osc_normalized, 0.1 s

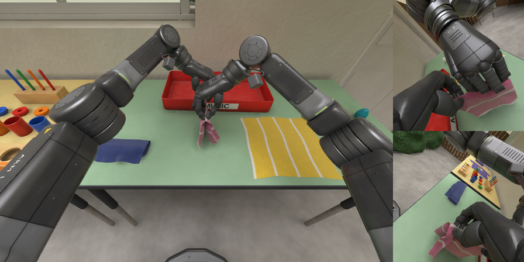R 532 -33 161, -6 6 -100, 0 100 6, 0, tips 16 42 122, 21 57 125, 4 57 124, -13 54 122, -28 56 109. L 630 -31 160, -5 -10 -99, 0 99 -10, 0, tips 16 -42 122, 21 -58 125, 4 -57 124, -13 -54 121, -27 -56 109. Base. Head 0 40. Camera 142 -1 512, 68 0 -74, 0 -100 0

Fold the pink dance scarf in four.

[-0.002, 0.050, -0.035, -0.023, 0.006, 0.000, 1.00, 0.000, 0.000, 0.000, 0.000, 0.000, 0.000, 0.000, 0.000, 0.000, 0.000, 0.000, 0.000, 0.000, 0.000, 0.000, 0.003, 0.051, -0.034, -0.023, -0.001, 0.001, 1.00, 0.000, 0.000, 0.000, 0.000, 0.000, 0.000, 0.000, 0.000, 0.000, 0.000, 0.000, 0.000, 0.000, 0.000, 0.000, 0.000, 0.000, 0.000, 0.000, 0.000]
